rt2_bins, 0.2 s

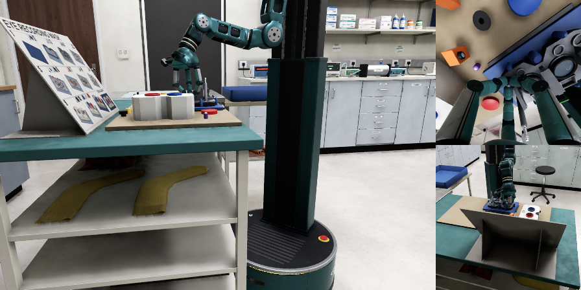R 383 -187 922, -5 6 -100, -94 35 6, 6, tips 0 -11 151, 10 6 151, -10 6 151. Base. Camera 1154 508 1014, -78 -58 -26, -59 80 -1

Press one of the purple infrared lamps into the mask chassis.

0 128 128 128 128 128 128 255 128 121 132 138 134 135 118 133 135 128 128 128
